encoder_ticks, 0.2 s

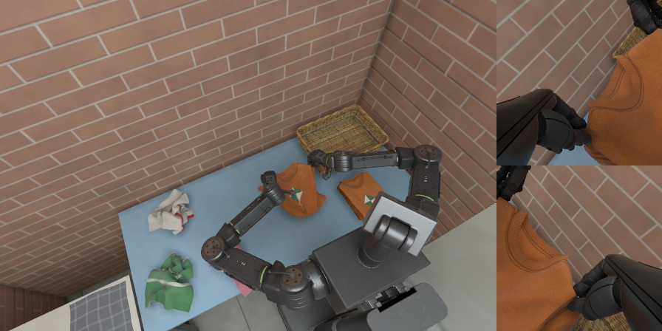R joints 73 56 -87 122 33 -56 63, 525 -142 203, 20 7 -98, 93 31 21, 0, tips 12 33 104, 18 42 106, 3 41 105, -11 38 102, -24 40 92. L joints 61 40 -74 119 26 -71 61, 524 59 203, 21 -7 -98, -93 30 -22, 0, tips 13 -34 106, 18 -44 106, 4 -36 103, -11 -38 102, -24 -40 92. Torso joints 779. Base. Camera -13 329 1328, 50 -16 -85, -41 -91 -7
2879,2685,1055,3434,2427,1411,2765,0,12,33,104,18,42,106,3,41,105,-11,38,102,-24,40,92,2740,2501,1209,3404,2349,1240,2747,0,13,-34,106,18,-44,106,4,-36,103,-11,-38,102,-24,-40,92,779,0,0,2048

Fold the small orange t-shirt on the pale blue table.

2903,2697,1093,3472,2409,1388,2793,0,19,72,79,15,19,92,5,32,99,-11,39,102,-23,40,92,2776,2540,1233,3453,2348,1232,2761,0,19,-76,78,15,-18,93,4,-29,99,-11,-39,102,-24,-40,92,778,0,0,2048
